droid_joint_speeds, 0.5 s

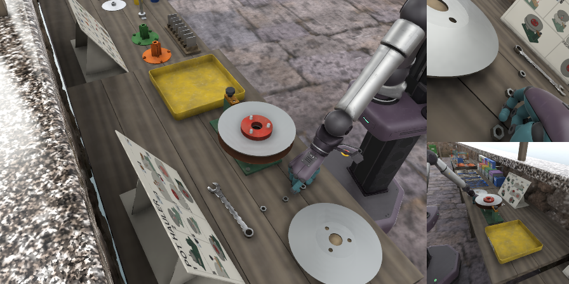R joints -48 33 -15 107 8 5 5, 494 304 777, -1 0 -100, 91 42 -1, 18, tips 17 23 107, 18 70 108, 6 44 67, -10 41 60, -22 40 54. Torso joints 536. Base. Camera 917 863 1674, -16 -66 -73, -97 22 1

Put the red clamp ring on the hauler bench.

[-0.03, -0.07, -0.04, -0.01, -0.01, 0.08, 0.00, 0.82, 0.000, 0.000, 0.000, -0.001, -0.003, 0.001, 0.000, 0.000, 0.010, 0.000, -0.005, 0.011, 0.001, -0.003, 0.007, 0.000, 0.000, 0.000, 0.000]
